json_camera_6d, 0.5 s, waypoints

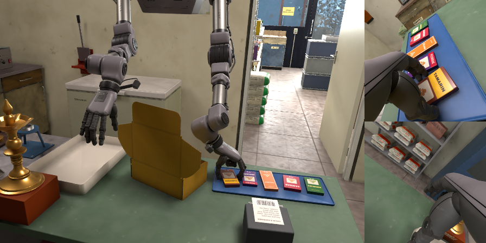R -241 41 961, -3 94 35, -26 33 -91, 96, tips 15 -12 123, 26 105 124, 5 106 125, -16 106 122, -40 102 103. L 177 207 1136, -2 94 35, -100 1 -8, 63, tips 15 -9 124, 24 -88 126, 5 -86 125, -11 -40 66, -27 -37 59. Base. Camera 607, 3 -94 -35
{"right": {"position": [-0.241, 0.041, 0.961], "rotation": [0.965, 0.117, -0.234, -0.260, 0.331, -0.907], "gripper": 0.096, "thumb": [0.015, -0.012, 0.123], "index": [0.026, 0.105, 0.124], "middle": [0.005, 0.106, 0.125], "ring": [-0.016, 0.106, 0.122], "little": [-0.040, 0.102, 0.103]}, "left": {"position": [0.177, 0.207, 1.136], "rotation": [0.077, 0.351, -0.933, -0.997, 0.009, -0.079], "gripper": 0.063, "thumb": [0.015, -0.009, 0.124], "index": [0.024, -0.088, 0.126], "middle": [0.005, -0.086, 0.125], "ring": [-0.011, -0.040, 0.066], "little": [-0.027, -0.037, 0.059]}, "base": [0.000, 0.000, 0.000]}

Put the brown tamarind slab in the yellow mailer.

{"right": {"position": [-0.241, 0.040, 0.960], "rotation": [0.965, 0.118, -0.234, -0.260, 0.331, -0.907], "gripper": 0.096, "thumb": [0.015, -0.012, 0.123], "index": [0.026, 0.105, 0.124], "middle": [0.005, 0.106, 0.125], "ring": [-0.016, 0.106, 0.122], "little": [-0.040, 0.102, 0.103]}, "left": {"position": [0.177, 0.206, 1.136], "rotation": [0.076, 0.349, -0.934, -0.997, 0.009, -0.078], "gripper": 0.052, "thumb": [0.015, -0.014, 0.125], "index": [0.024, -0.085, 0.126], "middle": [0.005, -0.079, 0.126], "ring": [-0.011, -0.040, 0.066], "little": [-0.027, -0.037, 0.059]}, "base": [0.000, 0.000, 0.000]}
